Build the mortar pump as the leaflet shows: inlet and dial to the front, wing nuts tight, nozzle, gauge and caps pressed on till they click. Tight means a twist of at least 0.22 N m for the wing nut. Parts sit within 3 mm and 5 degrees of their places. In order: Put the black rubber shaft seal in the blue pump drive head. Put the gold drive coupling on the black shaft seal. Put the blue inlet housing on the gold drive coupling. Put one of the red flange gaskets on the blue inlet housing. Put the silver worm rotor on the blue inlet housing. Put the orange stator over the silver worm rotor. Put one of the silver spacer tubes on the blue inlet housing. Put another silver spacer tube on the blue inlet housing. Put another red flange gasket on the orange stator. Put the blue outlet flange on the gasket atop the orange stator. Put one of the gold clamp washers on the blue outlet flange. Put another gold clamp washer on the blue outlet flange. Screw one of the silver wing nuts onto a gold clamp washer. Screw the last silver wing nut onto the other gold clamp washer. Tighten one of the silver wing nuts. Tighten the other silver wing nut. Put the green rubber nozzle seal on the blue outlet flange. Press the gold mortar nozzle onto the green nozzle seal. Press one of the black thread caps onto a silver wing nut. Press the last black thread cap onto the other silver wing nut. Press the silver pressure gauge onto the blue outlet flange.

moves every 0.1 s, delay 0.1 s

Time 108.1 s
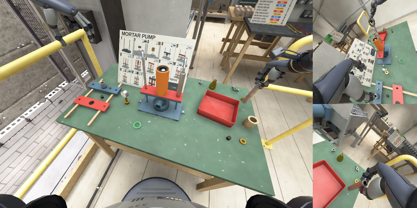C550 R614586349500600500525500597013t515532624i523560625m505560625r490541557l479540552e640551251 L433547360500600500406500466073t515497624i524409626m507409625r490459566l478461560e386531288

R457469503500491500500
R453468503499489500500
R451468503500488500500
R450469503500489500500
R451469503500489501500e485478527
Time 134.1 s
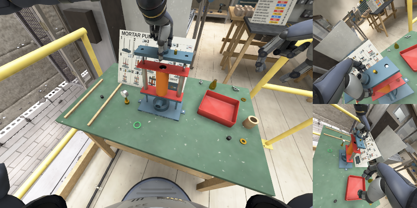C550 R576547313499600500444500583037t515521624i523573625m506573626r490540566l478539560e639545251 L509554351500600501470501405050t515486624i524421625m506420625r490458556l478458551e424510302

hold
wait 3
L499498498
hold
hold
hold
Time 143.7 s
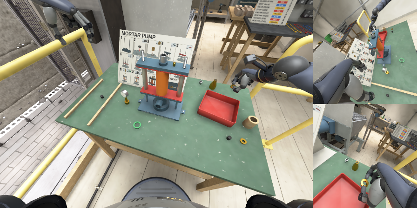C550 R595600357476597509533499594011t518528607i518564608m506545565r490542558l478542552e638553258 L433547360500600500406500466070t515496625i524411625m507411625r490460566l479461559e386534289

R455466493499480500500
R454466493500480500500
R454466493500479501500
R455466492500479501500
R455466493500479501500
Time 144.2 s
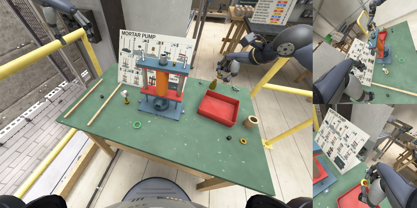C550 R570581352475597498494500600011t518528607i518564608m506545565r490542558l478542552e635548267 L433546360500600500406500466070t515496625i524411625m507411625r490460566l479461559e386534289

R455466493499479500500e485481525
R455466493499480500500
R455466492500480500500
R456467492500480501500
R460470493500482501500
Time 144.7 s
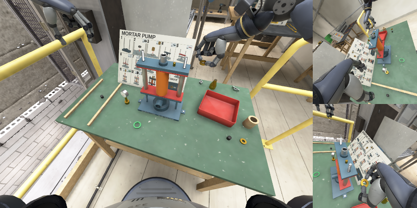C550 R543561347478597487452501588011t518528607i518564608m506545565r490542558l478542552e626539282 L433547360500600500406500466070t515496625i524411625m507411625r490460566l479461559e386534289

R466475494500485500500
R474481496500488500500
R483487497500492501500
R492493499500496501500e494494504
R498498499
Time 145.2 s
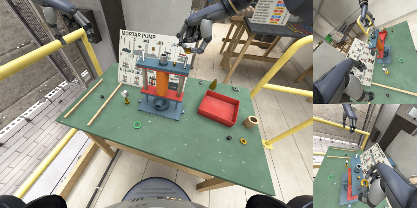C550 R528550345481597482433500574011t518528607i518564608m506545565r490542558l478542552e616533292 L433547360500600500406500466070t515496625i524411625m507411625r490460566l479461559e386534289

hold
hold
hold
hold
R500508501
R500514501
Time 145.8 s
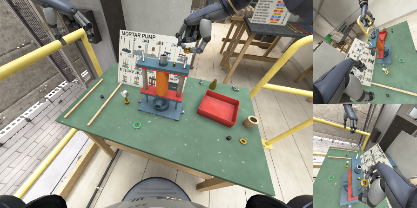C550 R528550345481597482433500574011t518528607i518564608m506545565r490542558l478542552e615532292 L433547360500600500406500466070t515496625i524411625m507411625r490460566l479461559e386534289

R500513500
R500509500
R500508500
R500508500
R500511500
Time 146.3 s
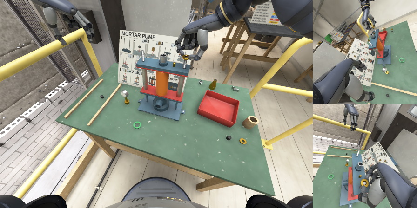C550 R528557345481597482433500574011t518528607i518564608m506545565r490542558l478542552e616535293 L433547360500600500406500466070t515496625i524411625m507411625r490460566l479461559e386534289

R500512500
R500514500
R500514500
R500512500
R500510500
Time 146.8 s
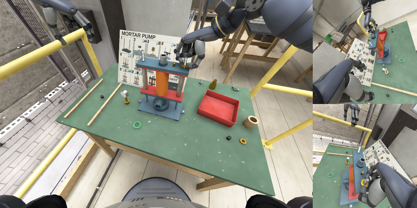C550 R528564345481597482433500574011t518528607i518564608m506545565r490542558l478542552e617538292 L433547360500600500406500466070t515496625i524411625m507411625r490460566l479461559e386534289

hold
R500501500
hold
R500501500
Rt500502498i501496499
R500500500t500501500i500499500
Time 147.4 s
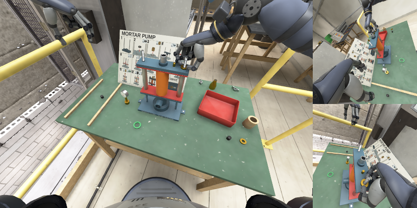C550 R528566345481597482433500574011t518528607i518564608m506545565r490542558l478542552e618540292 L433547360500600500406500466070t515496625i524411625m507411625r490460566l479461559e386534289

R500499500t500499500i500501500
Rt500497500i500502500
R500497500t499496500i499504500
R500489500t499493501i499508500m500499503r500500502l500499502
R500479500t499495500m500499505r500499504l500498503e496488500
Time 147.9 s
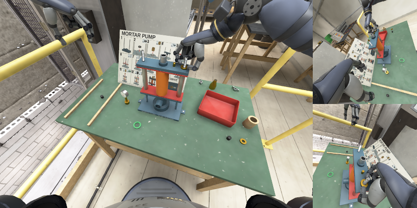C550 R528564345481597482433500574016t517525607i517567608m506545565r490542558l478542552e618539292 L433547360500600500406500466070t515496625i524411625m507411625r490460566l479461559e386534289

R501472499m500500506l500499502
R503472497m500500506l501498503
R513483492500499500500r500500502l501498503
R523498486500498500500r500500502
R528509483500497500500m500500501r500500502l500500502
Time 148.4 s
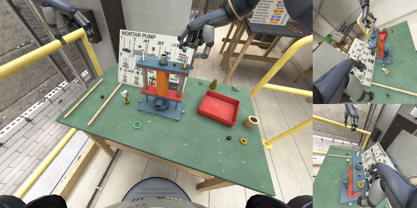C550 R532553342481597482432500574023t517521607i517573608m506544573r490540563l479538557e618534291 L433547360500600500406500466070t515496625i524411625m507411625r490460566l479461559e386534289

R529516483500497500500r500500502
R530524481499496500500r500500502
R533530479499496500500l500501501e524517467
R536535479500496500500
R536537478500496500500
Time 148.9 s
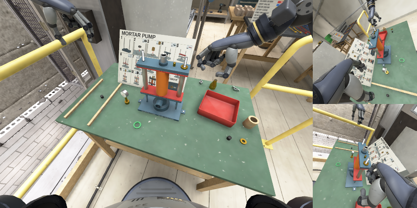C550 R549565332482597481428500569023t517521607i517573608m506544574r490540565l479539559e630543276 L433547360500600500406500466070t515496625i524411625m507411625r490460566l479461559e386534289

R536539478500496500500
R536538478500496500500
R536538477499496499500
R536538477499496499500
R536538478500496500500
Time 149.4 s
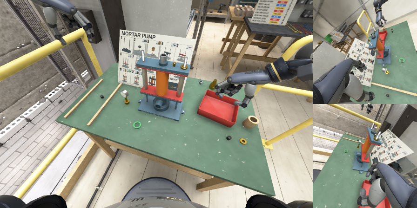C550 R567585320484597480423500564023t517521607i517573608m506544574r490540566l479539559e640553253 L433547360500600500406500466070t515496625i524411625m507411625r490460566l479461559e386534289

R536538478500496500500
R536538478500496500500
R535538479500496500500
R534536480500496499500
R531532481500497499500e499501479
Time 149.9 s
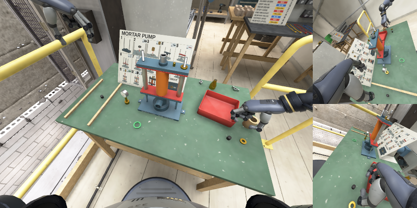C550 R589608307485597479418500558023t517521607i517573608m506544574r490540566l479539559e641555232 L433547360500600500406500466070t515496625i524411625m507411625r490460566l479461559e386534289

R523524485500498500500e500502486
R515515491500498500500e500501493
R507507496e500499499
Re501500500
R500500500
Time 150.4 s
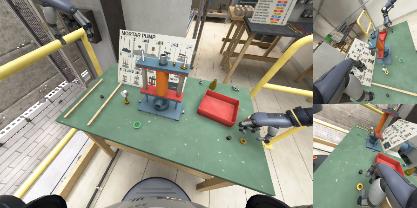C550 R598617301486597479416500555023t517521607i517573608m506544574r490540566l479539559e640555225 L433546360500600500406500466070t515496625i524411625m507411625r490460566l479461559e386534289

R500500500
R500502500
R499510500
R499519499
R499523499
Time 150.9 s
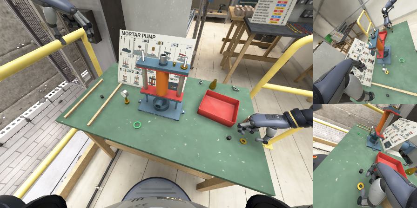C550 R598621301486597478416500555023t517521607i517573608m506544574r490540566l479539559e641555226 L433546360500600500406500466070t515496625i524411625m507411625r490460566l479461559e386534289

R499522500
R500517500
R500511500
R500506499
hold
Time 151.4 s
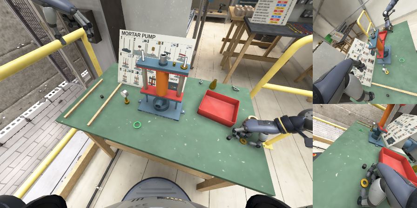C550 R597630301486597478416500555023t517521607i517573608m506544574r490540566l479539559e641556229 L433546360500600500406500466070t515496625i524411625m507411625r490460566l479461559e386534289

R500500500
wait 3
Rt500505500i500495500
hold
Ri500495500
Ri501495500
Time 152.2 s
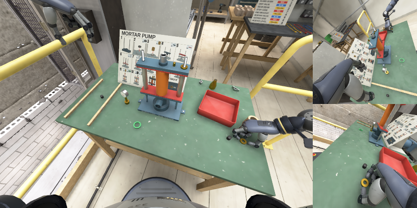C550 R597630301486597478416500555017t517525607i517569608m506544574r490540566l479539559e641556229 L433546360500600500406500466070t515496625i524411625m507411625r490460566l479461559e386534289

Rt501501500i501495500
Rt501502500i501495500
Rt500503500i500495500
Rt500500499i500499499
Rt500503499i501497498m500500498r500500498l500500498
Rt500503498m500500497r500500497
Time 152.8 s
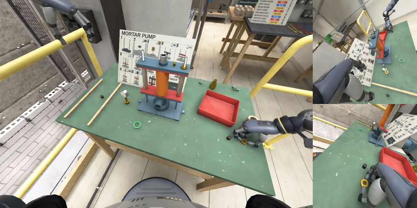C550 R597630301486597478416500555012t517526607i518563609m506544574r490540566l479539559e641556229 L433546360500600500406500466070t515496625i524411625m507411625r490460566l479461559e386534289

Rt500504499i500496499m500500497l501500497
Ri500495498m500500497r500500497
Rm500500497r500500497l501501498
Rm500500497l500500498
Rm500500497r500500497l500500498
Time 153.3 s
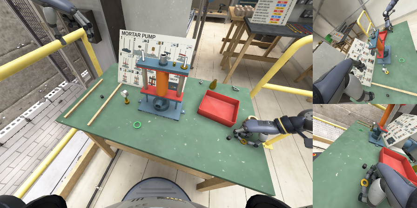C550 R598630301486597478416500555011t518528607i518564608m506544570r490540562l479539556e641556229 L433546360500600500406500466070t515496625i524411625m507411625r490460566l479461559e386534289

R500498500
R500494500m500500497r499501498l500501498
R498488501
R495481502
R487473507499501500500m500501500r500502499l500501499
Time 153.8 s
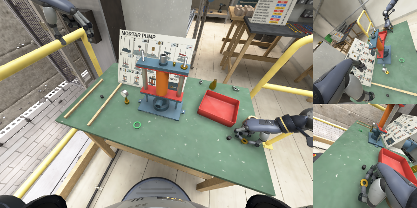C550 R597627301486597478416500555011t518528607i518564608m506544565r490541558l478541553e641555228 L433546360500600500406500466070t515496625i524411625m507411625r490460566l479461559e386534289

R476465513499502500500
R467459517500502500500
R464457518500502500500
R463456519500503500500
R463456519500503500500
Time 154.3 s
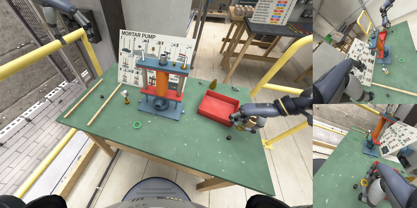C550 R584608308486597478418501557011t518528607i518564608m506545565r490543557l478542552e641555234 L433546360500600500406500466070t515496625i524411625m507411625r490460566l479461559e386534289

R463456519500503501500
R463456519e495492540
R463456519500502500500e492488542
R464457519500503500500e489485542
R464457519500503500500
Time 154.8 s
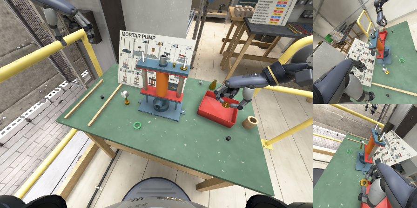C550 R563584319485597479421501561011t518528607i518564608m506545565r490543557l478542552e639553255 L433547360500600500406500466070t515496625i524411625m507411625r490460566l479461559e386534289

R463455519500503500500
R463456520500503501500
R462458520500503501500
R459463521500503500500e471474538
R455470523501503500500e467473536
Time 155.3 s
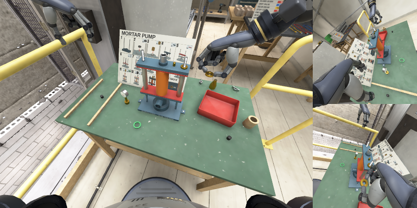C550 R543559330483596479424501566011t518528607i518564608m506545565r490543557l478542552e628541279 L433546360500600500406500466070t515496625i524411625m507411625r490460566l479461559e386534289

R451480525501503500500e463477535
R448491527500504500500e460482534
R447498528500504500500e458486532
R447500528501504501500e456488529
R448502526501504501500e455491525
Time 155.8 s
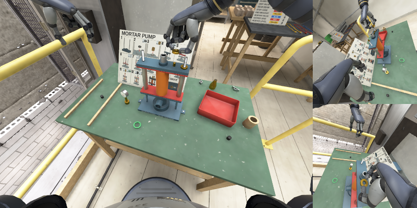C550 R515550344483597480429502570011t518528607i518564608m506545565r490543557l478542552e607529299 L433547360500600500406500466070t515496625i524411625m507411625r490460566l479461559e386534289

R450502525501504500500e455493521
R459501522501503500500e460495516
R471501515501502501500e472497510
R485501509
R496500504
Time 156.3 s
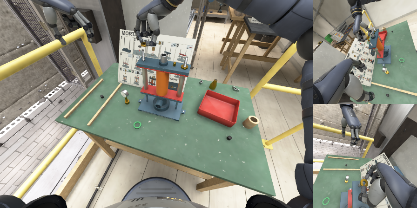C550 R493550356482597482433501574011t518528607i518564608m506545565r490543557l478542552e584525309 L433547360500600500406500466070t515496625i524411625m507411625r490460566l479461559e386534289

R500500501
R500500500500501500500
hold
R500500499
hold
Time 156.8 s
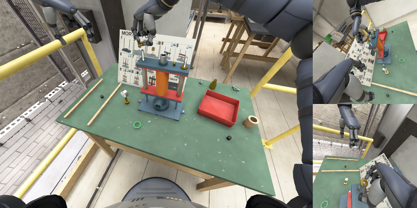C550 R490550358481597482434501575011t518528607i518564608m506545565r490543557l478542552e583525310 L433546360500600500406500466070t515496625i524411625m507411625r490460566l479461559e386534289

R502503500
R502510499
R501513499
R501511500t499502498i501495498
R501508500
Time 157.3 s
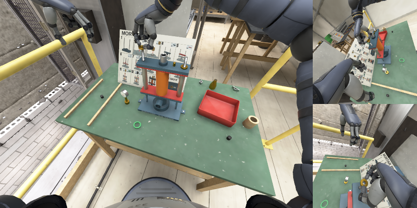C550 R490554357481597482434501575011t518528607i518564608m506545565r490543557l478542552e584527310 L433546360500600500406500466070t515496625i524411625m507411625r490460566l479461559e386534289

R500507499
R500508499
R500511500
R500514500
R500514500
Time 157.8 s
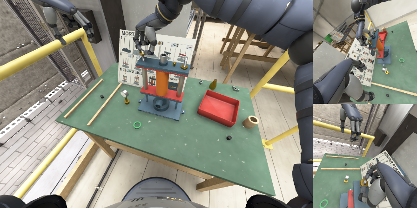C550 R490558357481597482434501575011t517528607i518564608m506545565r490543557l478542552e585529310 L433546360500600500406500466070t515496625i524411625m507411625r490460566l479461559e386534289

R500513500
R500511500
R501508500
Re501498499
hold
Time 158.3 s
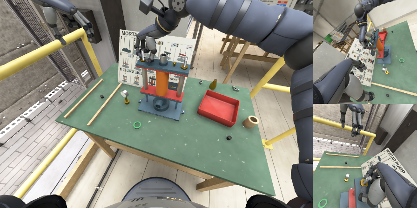C550 R490565357481597482434501575011t517528607i518564608m506545565r490543557l478542552e586533311 L433546360500600500406500466070t515496625i524411625m507411625r490460566l479461559e386534289

hold
hold
R500500500t499501499i500497499
Rt499500500i500499500
R500499500t500498500i500502500
R500497500t500497500i500503500
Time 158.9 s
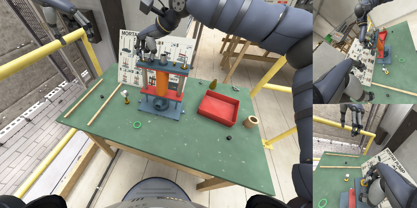C550 R490565357481597482434501575012t517528607i518564608m506545565r490543557l478542552e586532311 L433546360500600500406500466070t515496625i524411625m507411625r490460566l479461559e386534289

R500489500t500496500i500505500
R500479499t500494500i499507500m500499504r500500502l500499502
R500468499t500496500m500500506r500497504l501497503
R503462501m500500506r500499504l500499503
R513468507501499499500m500499505l500500502
